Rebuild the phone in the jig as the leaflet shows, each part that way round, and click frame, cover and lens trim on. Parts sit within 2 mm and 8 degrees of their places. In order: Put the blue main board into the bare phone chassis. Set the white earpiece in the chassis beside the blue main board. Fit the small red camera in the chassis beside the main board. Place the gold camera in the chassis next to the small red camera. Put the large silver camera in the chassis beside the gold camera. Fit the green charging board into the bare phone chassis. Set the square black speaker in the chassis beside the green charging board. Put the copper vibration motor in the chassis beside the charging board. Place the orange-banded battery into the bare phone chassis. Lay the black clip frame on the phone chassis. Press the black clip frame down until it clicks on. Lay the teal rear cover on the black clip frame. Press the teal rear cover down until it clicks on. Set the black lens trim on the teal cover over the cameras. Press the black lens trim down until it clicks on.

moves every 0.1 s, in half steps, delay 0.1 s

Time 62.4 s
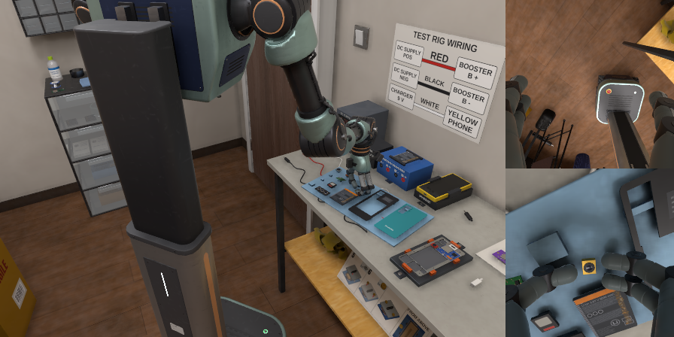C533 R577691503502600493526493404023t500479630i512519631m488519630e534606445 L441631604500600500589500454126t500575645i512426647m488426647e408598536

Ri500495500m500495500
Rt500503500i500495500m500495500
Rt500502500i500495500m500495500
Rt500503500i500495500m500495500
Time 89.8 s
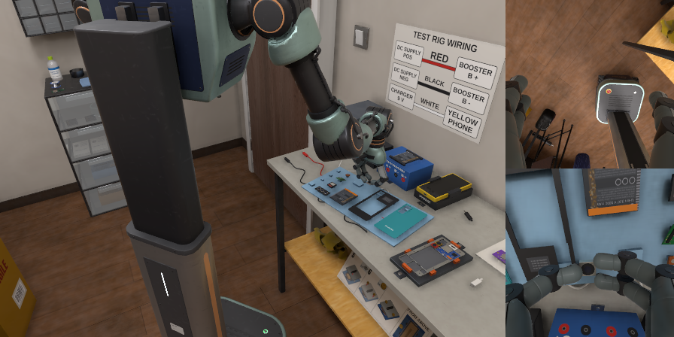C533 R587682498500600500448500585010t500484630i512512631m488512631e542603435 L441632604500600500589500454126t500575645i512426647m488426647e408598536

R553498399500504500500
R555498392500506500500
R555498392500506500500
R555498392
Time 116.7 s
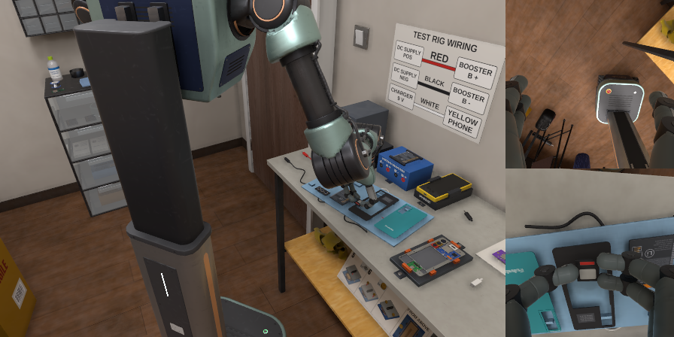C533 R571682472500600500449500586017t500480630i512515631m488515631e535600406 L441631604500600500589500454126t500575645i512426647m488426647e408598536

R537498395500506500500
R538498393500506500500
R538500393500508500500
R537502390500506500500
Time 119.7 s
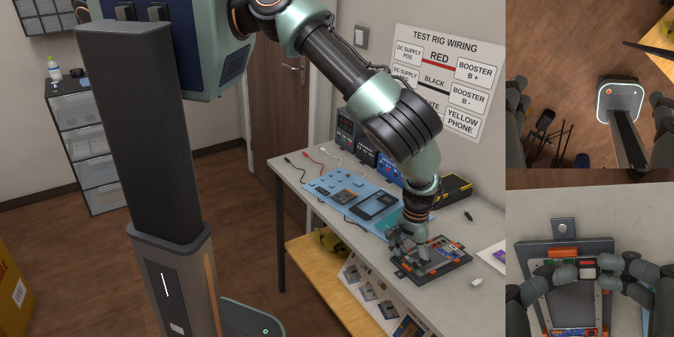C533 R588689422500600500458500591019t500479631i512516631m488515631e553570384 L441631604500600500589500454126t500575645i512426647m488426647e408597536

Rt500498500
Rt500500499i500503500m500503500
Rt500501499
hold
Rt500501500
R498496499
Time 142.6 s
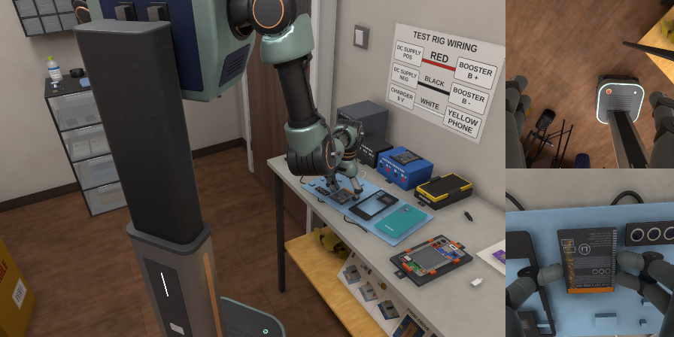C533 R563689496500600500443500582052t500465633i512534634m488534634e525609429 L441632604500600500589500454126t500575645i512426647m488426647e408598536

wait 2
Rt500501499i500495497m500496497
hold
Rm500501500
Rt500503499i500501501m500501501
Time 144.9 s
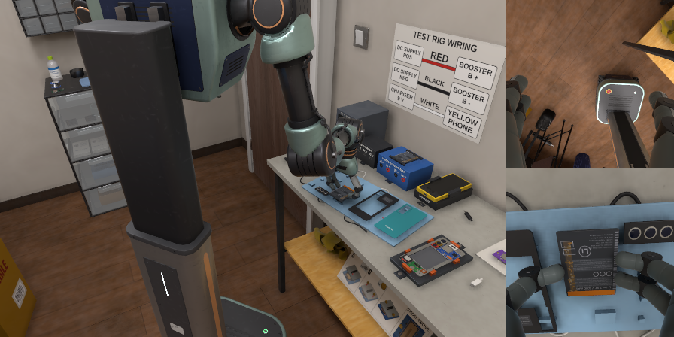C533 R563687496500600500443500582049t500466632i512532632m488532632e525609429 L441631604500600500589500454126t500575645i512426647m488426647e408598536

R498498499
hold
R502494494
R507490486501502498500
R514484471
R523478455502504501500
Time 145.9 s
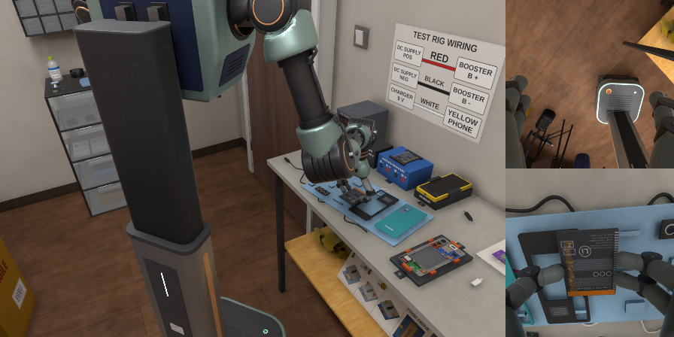C533 R570682483500600500446500584049t500466632i512532632m488532632e533604415 L441632604500600500589500454126t500575645i512426647m488426647e408598536

R553498403500508500500
R556498398500508500500
R556498402500508500500
R556498398500508500500
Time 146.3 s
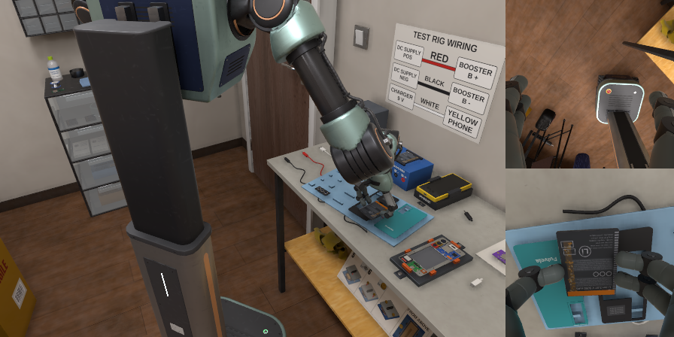C533 R581682463500600500450500587049t500466632i512532632m488532632e545591399 L441631604500600500589500454126t500575645i512426647m488426647e408598536

R555498400500508500500
R555498400500506500500
R553502406500506500500
R550506411500506500500
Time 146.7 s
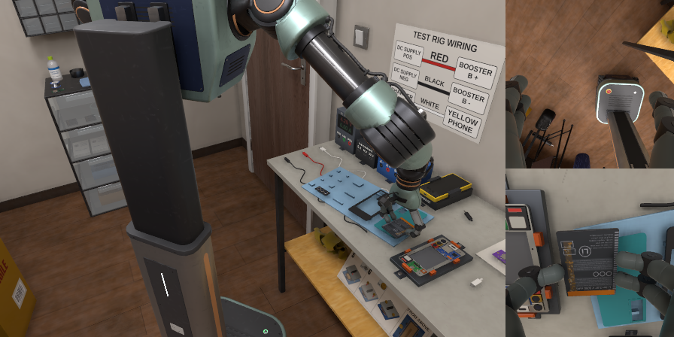C533 R592682443500600500455500589049t500466632i512532632m488532632e556575390 L441631604500600500589500454126t500575645i512426647m488426647e408597536

R542510422500506500500
R533512436
R524514453501504498500
R513514470
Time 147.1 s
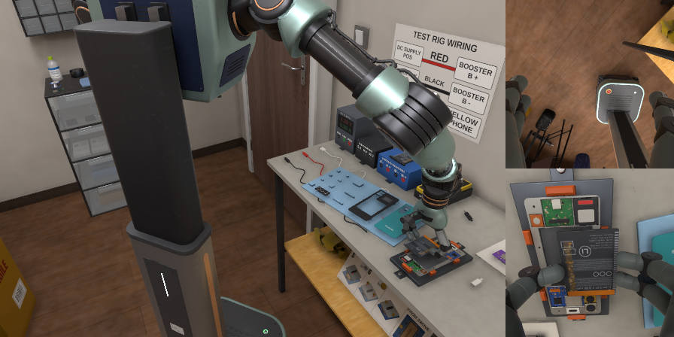C533 R602684426500600500458500591049t500466632i512532632m488532632e559570389 L441631604500600500589500454126t500575645i512426647m488426647e408597536

R504510486
R500506493498500499500
R498504496
hold
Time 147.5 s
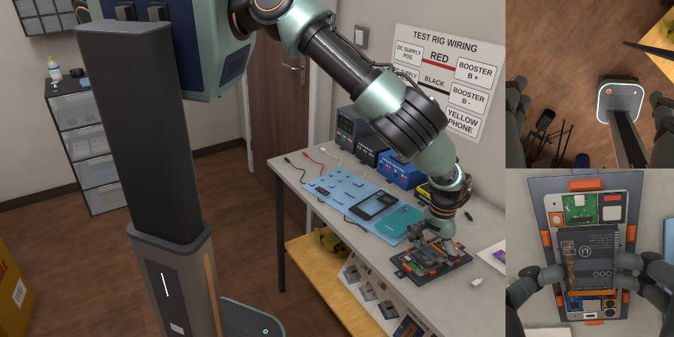C533 R604687422500600501459500591049t500466632i512532632m488532632e558572389 L441631604500600500589500454126t500575645i512426647m488426647e408597536

R497498501
hold
hold
R498498499
R497500501
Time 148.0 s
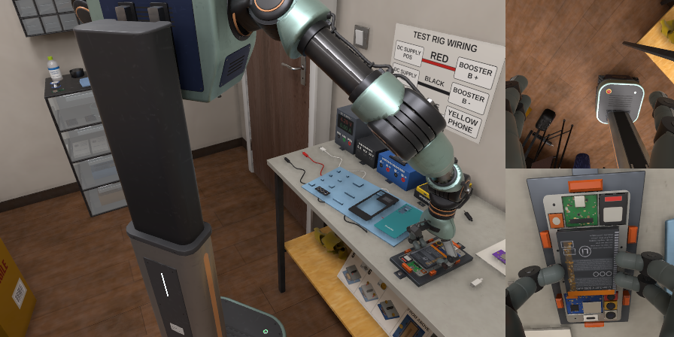C533 R604688422500600500459500591049t500466632i512532632m488532632e557573390 L441631604500600500589500454126t500575645i512426647m488426647e408597536

R497502501
R498504499i500496498m500497499
hold
R498500499
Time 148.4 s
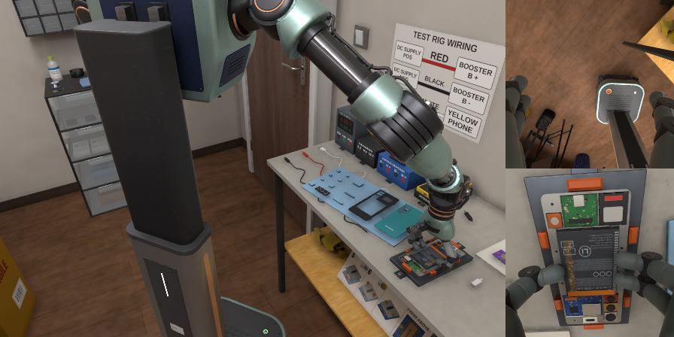C533 R604689422500600500459500591049t500466632i512532632m488532632e557574390 L441631604500600500589500454126t500575645i512426647m488426647e408597536

hold
hold
R498500499t500502500i500498500m500498500
Rt500501500i500500501m500500501
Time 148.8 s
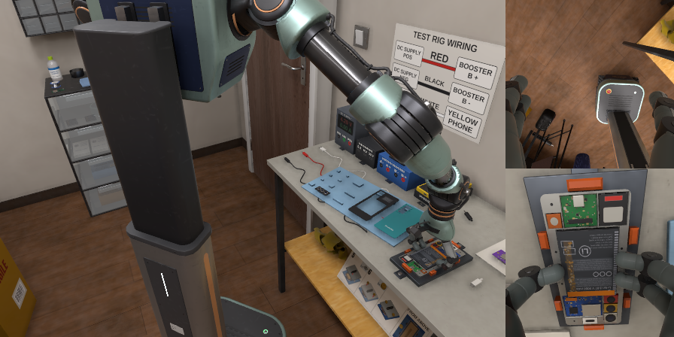C533 R604689422500600500459500591049t500466632i512532632m488532632e557574390 L441631604500600500589500454126t500575645i512426647m488426647e408597536

Rt500498502i500502502m500502502
Rt500498503i500503504m500503504
R497498501t500498502
hold
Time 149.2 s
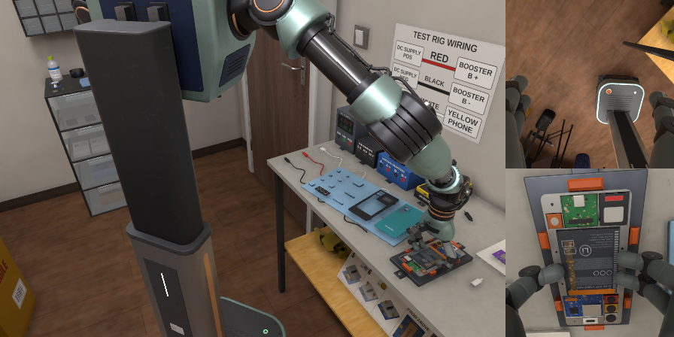C533 R604689422500600500459500591051t500465633i512534634m488533634e557574390 L441631604500600500589500454126t500575645i512426647m488426647e408597536

Ri500503502
Rm500503502
R498500499t500498500m500504502
R497494501i500504502
R497486501t500498501m500505501
R498476499i500502501
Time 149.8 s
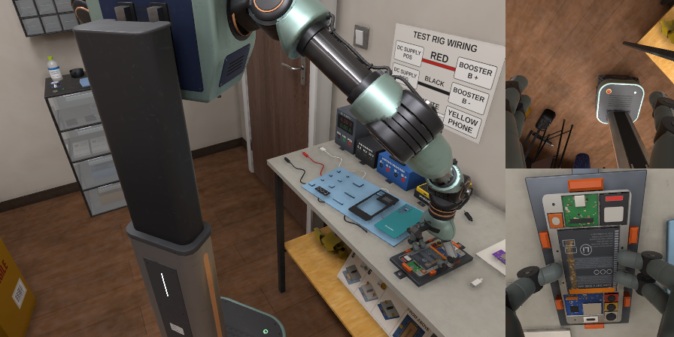C533 R604688422500600500459500591054t500463634i512535636m488534636e557573390 L441631604500600500589500454126t500575645i512426647m488426647e408597536

R499470497t500500501i500499500m500500499
R497472498i500499499
R496478499
hold
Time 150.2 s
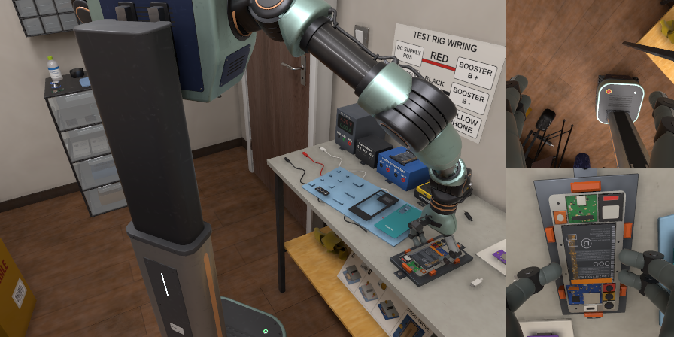C533 R604683422501600500459500591056t500463635i512536637m488537636e560567388 L441631604500600500589500454126t500575645i512426647m488426647e408597536

hold
hold
Rt500498501i500502501m500501501
Rt500489507i500510507m500510507
Rt500476511i500524511m500524511
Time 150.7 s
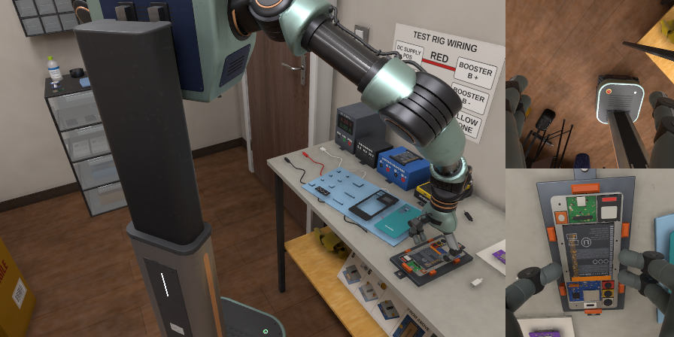C533 R604682422500600500459500591057t500463635i512536636m488537636e561565388 L441631604500600500589500454126t500575645i512426647m488426647e408597536

Rt500469508i500527509m500527509
Rt500478504i500522504m500522504
Rt500489501
Rt500494499i500508499m500508499
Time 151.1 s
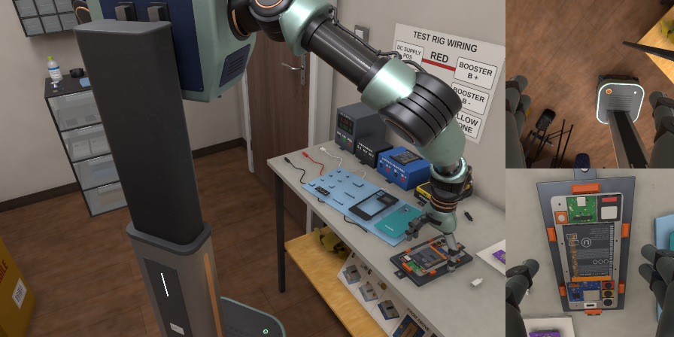C533 R604682422500600500459500591118t500431646i512566647m488566647e561565388 L441631604500600500589500454126t500575645i512426647m488426647e408597536

Rt500496499
Rm500503500
Ri500501500
R497494505t500511500i500491500m500490500
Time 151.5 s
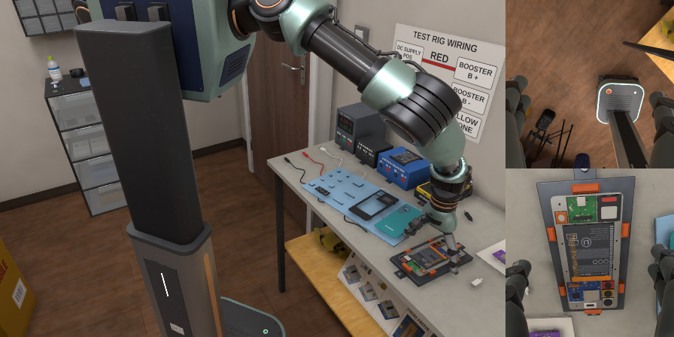C533 R604682422500600500459500591126t500425645i512573646m488574646e561565388 L441631604500600500589500454126t500575645i512426647m488426647e408597536

R494490513500498500500t500513500i500487500m500487500
R487486530500496500500t500511500i500489500m500489500
R481482550500494500500t500508500i500489500m500489500
R475482570500494500500t500506500i500489500m500489500
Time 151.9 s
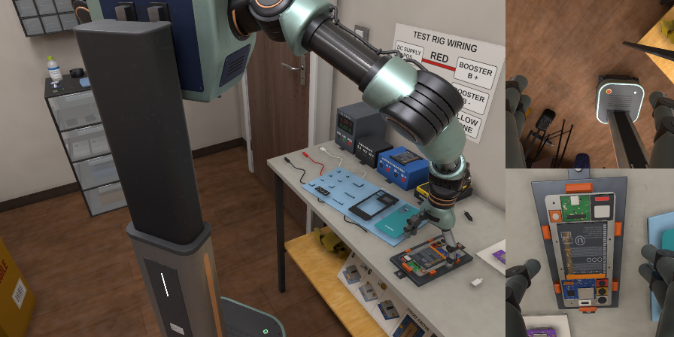C533 R603681425500600500458500591107t500437646i512562647m488562647e562565388 L441631604500600500589500454126t500575645i512426647m488426647e408597536

R469486585500492500500t500505500i500490500m500490500
R464494596502492501500t500506500i500496500m500496500
R463496605502490501500t500507500i500497500m500497500
R462498611500490500500t500504501i500494500m500494500
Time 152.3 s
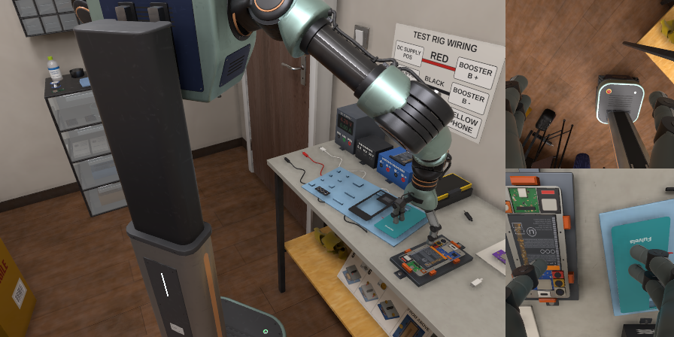C533 R598679442500600500454500589089t500445646i512551647m488551647e560572391 L441631604500600500589500454126t500575645i512426647m488426647e408597536

R463498610500490500500t500499500i500498500m500498500
R463500610500490500500t500500499i500499500m500499500
R465502599500490500500t500514499i500490500m500490500
R469508585502492501500t500503500i500501500m500501500
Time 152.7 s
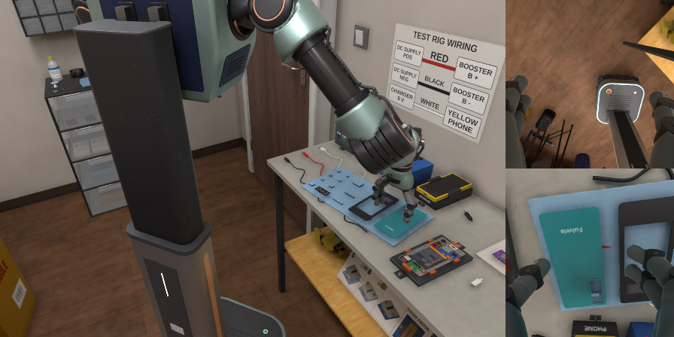C533 R591679465499600500447499585083t500447646i512548647m488548647e551589403 L441631604500600500589500454126t500575645i512426647m488426647e408598536

R476510568503494499500t500499500
R481512550501494498500
R486512532
R492510516500498500500
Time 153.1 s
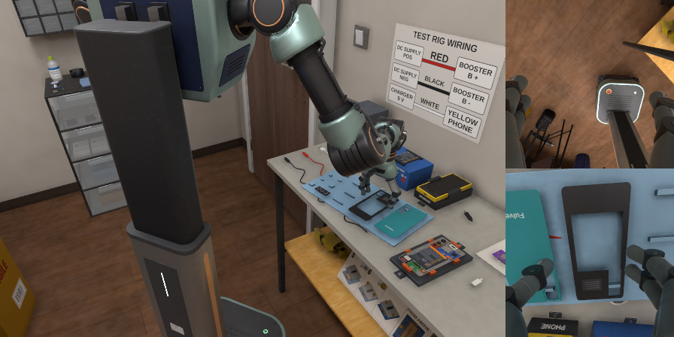C533 R586681481499600501443499582079t500451646i512548647m488548647e545599416 L441632604500600500589500454126t500575645i512426647m488426647e408598536

R497506505
R498504499
hold
hold
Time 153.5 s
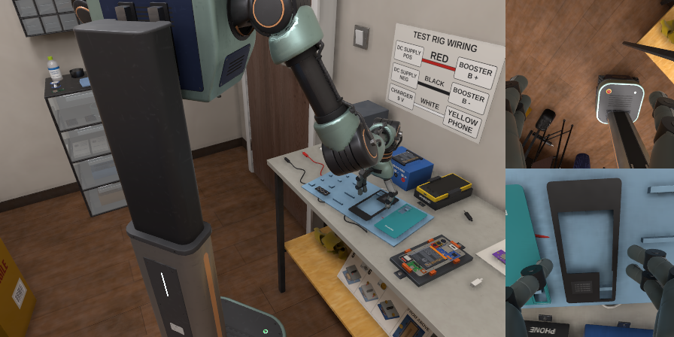C533 R585683483499600501442499582081t500450646i512548647m488548647e543601419 L441631604500600500589500454126t500575645i512426647m488426647e408598536

hold
R498508499
R498518499
R498522499
R500518500
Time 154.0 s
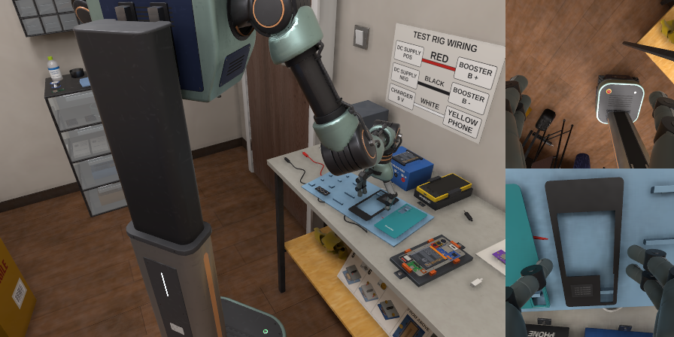C533 R585684483499600501442499582081t500450646i512548647m488548647e543601420 L441631604500600500589500454126t500575645i512426647m488426647e408598536

R498514499
R498506499
R499502497
R499500497500502500500
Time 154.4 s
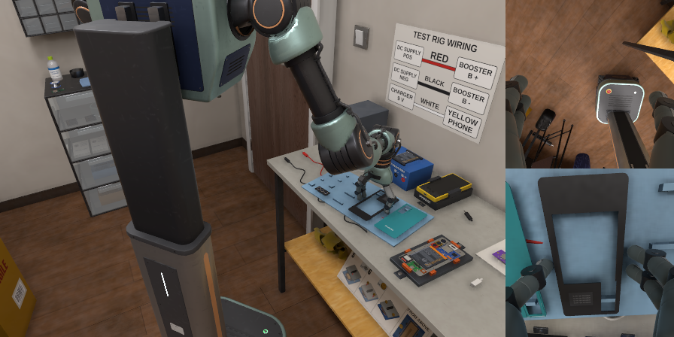C533 R585688483499600501442499582081t500450646i512548647m488548647e542602421 L441631604500600500589500454126t500575645i512426647m488426647e408598536

hold
R498498499
Rt500505500i500496500m500497500
Rt500506500m500496500
Ri500496500m500496500
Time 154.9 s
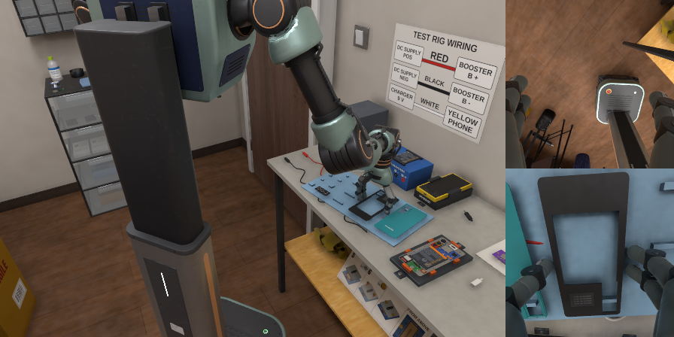C533 R585688483499600501443499582080t500451646i512548647m488548647e542602421 L441631604500600500589500454126t500575645i512426647m488426647e408598536

Ri500495500m500496500
Rt500498500i500500499m500496500
Rt500500499i500499500m500499500
Rt500501500
Rt500503500i500498500
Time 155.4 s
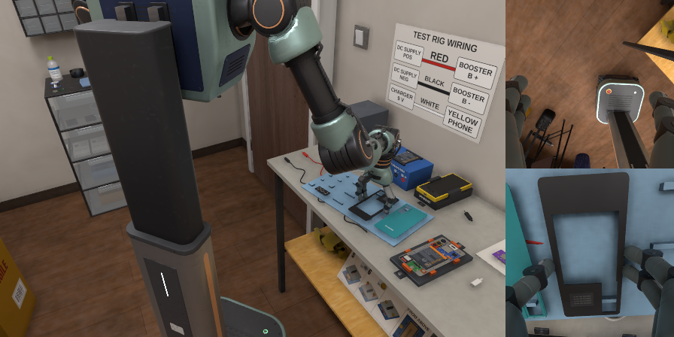C533 R585688483499600501443499582074t500453646i512545646m488544647e542602422 L441632604500600500589500454126t500575645i512426647m488426647e408598536

Rm500499500
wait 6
R498494499
R498490499
R498484499
R499478497
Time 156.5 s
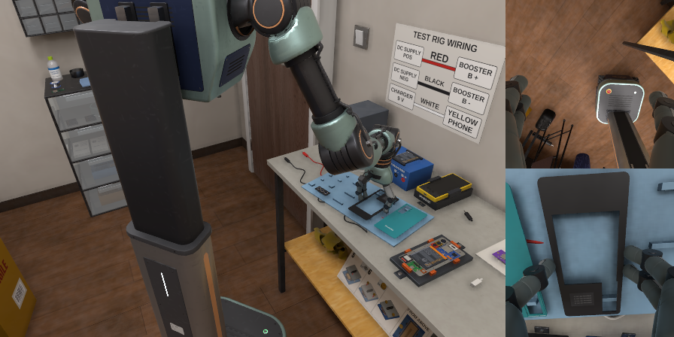C533 R585688483499600501443499582074t500453646i512544647m488544647e542602421 L441631604500600500589500454126t500575645i512426647m488426647e408598536

R499478497
R498480499
hold
hold
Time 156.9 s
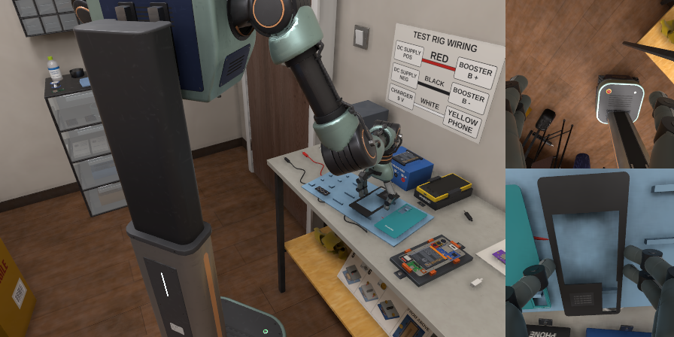C533 R585684483499600501443499582074t500453646i512544647m488544647e543601419 L441631604500600500589500454126t500575645i512426647m488426647e408598536

hold
R502492489
R508486477500502500500
R514480457500504500500
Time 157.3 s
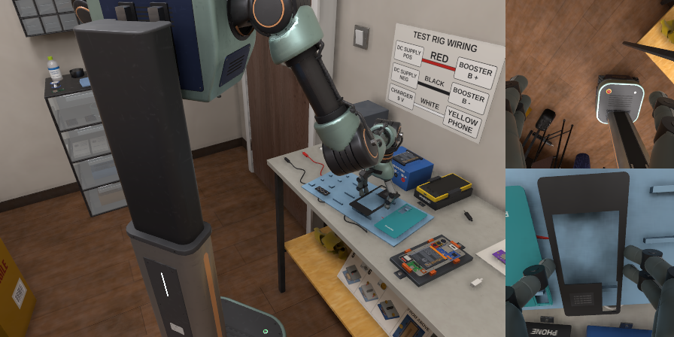C533 R585683482499600501443499582074t500453646i512544647m488544647e543600418 L441632604500600500589500454126t500575645i512426647m488426647e408598536

R521476440500506500500
R529478421500506500500
R533486407500508500500
R536492399500510500500
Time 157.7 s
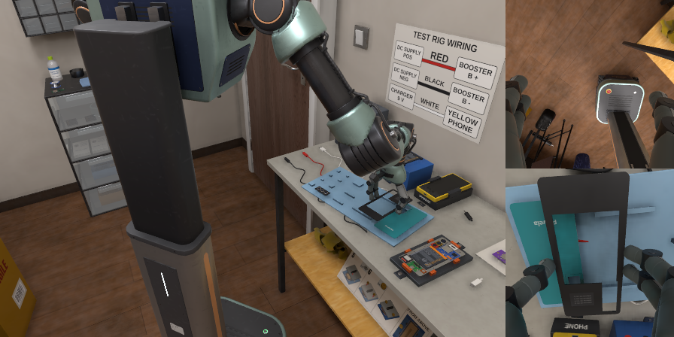C533 R590679468499600501446499584074t500453646i512544647m488544647e549593407 L441631604500600500589500454126t500575645i512426647m488426647e408598536

R539496391500512500500
R540500390500512500500
R541502388500510500500
R537506397500508500500
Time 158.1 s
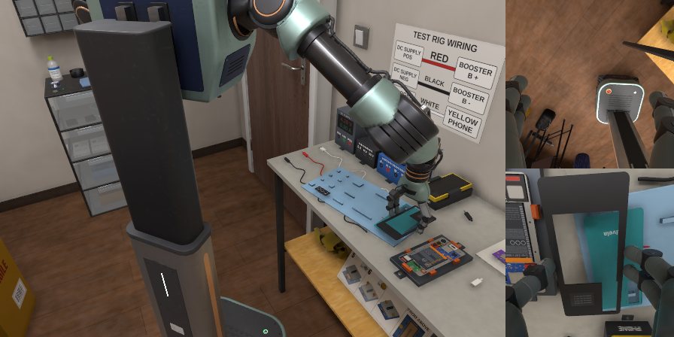C533 R598679446499600501453499588074t500453646i512544647m488544647e558577394 L441631604500600500589500454126t500575645i512426647m488426647e408598536

R535510405500508500500
R527514424500508500500
R522516438500506500500
R512516460501504498500
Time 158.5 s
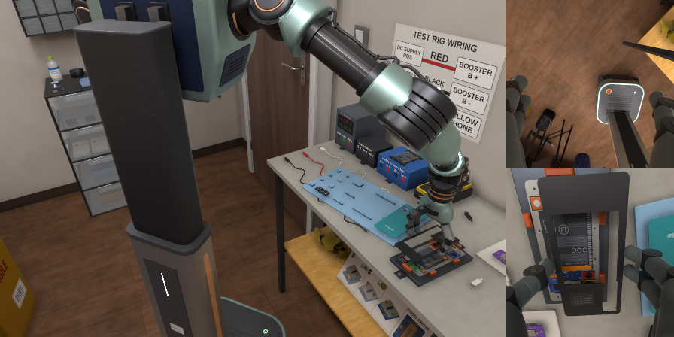C533 R605682428499600501458499591074t500453646i512544647m488544647e561569390 L441631604500600500589500454126t500575645i512426647m488426647e408597536

R507514476
R501510488
R498506496
hold
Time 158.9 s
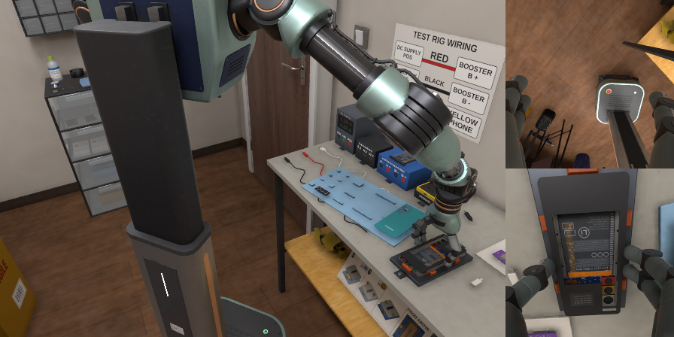C533 R607685424500600502460498591074t500453646i512544647m488544647e560571390 L441631604500600500589500454126t500575645i512426647m488426647e408597536

hold
R498498499
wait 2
R498500499
R498502499
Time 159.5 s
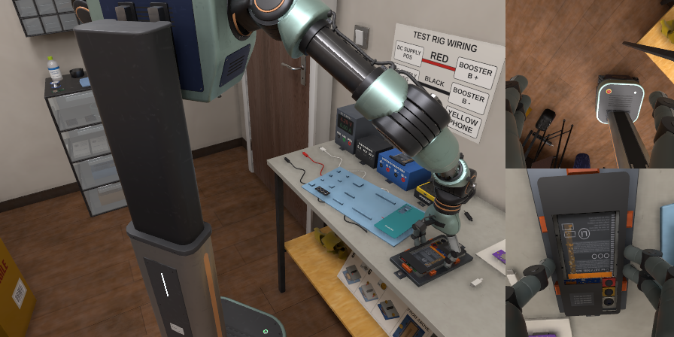C533 R607685424500600501460499591074t500453646i512544647m488544647e559571390 L441631604500600500589500454126t500575645i512426647m488426647e408597536

R497504498
R497504498
R497504501
R497502501
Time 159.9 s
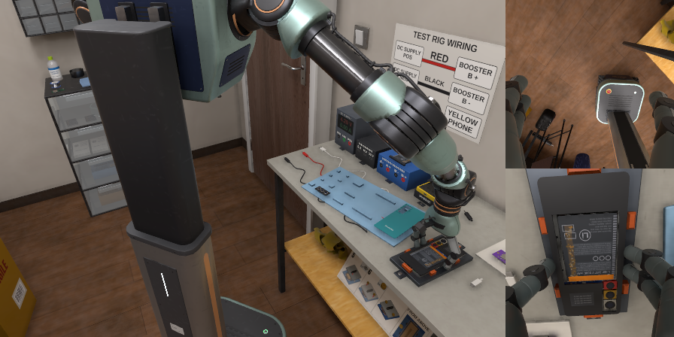C533 R607686424500600501459499591074t500454646i512544647m488545647e559573391 L441631604500600500589500454126t500575645i512426647m488426647e408598536

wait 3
R498498499t500501500i500499500m500499500
Rt500499500i500501500m500501500
Rt500498500i500502500m500503500
Rt500496500i500504500m500504500
Rt500497500i500503500
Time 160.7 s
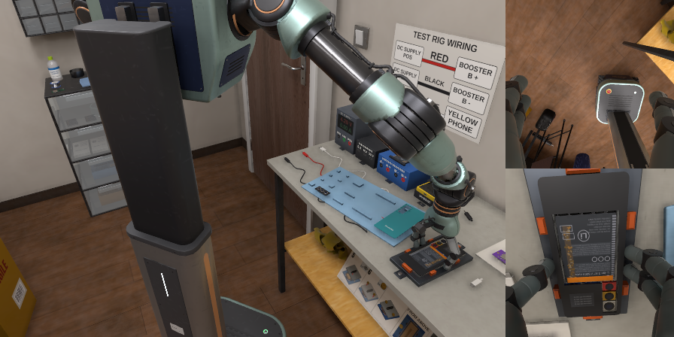C533 R607687424500600501460499591076t500452646i512545646m488546647e558573391 L441631604500600500589500454126t500575645i512426647m488426647e408598536

Ri500503500
hold
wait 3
R498494499
R498490499
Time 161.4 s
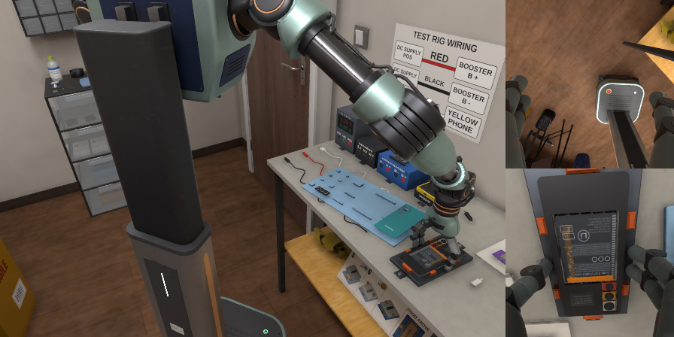C533 R607687424500600501460499591081t500450646i512549647m488548647e558573391 L441631604500600500589500454126t500575645i512426647m488426647e408597536

R498484499
R497480501498500499500
R497478501
R498480499
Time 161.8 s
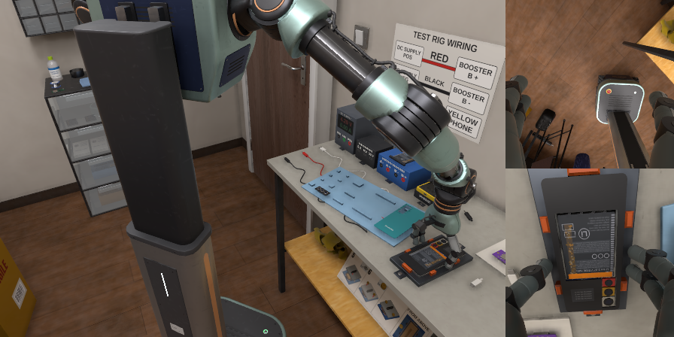C533 R607684424500600501460499591082t500450646i512549647m488548647e560571390 L441631604500600500589500454126t500575645i512426647m488426647e408598536

hold
hold
R496498499
hold
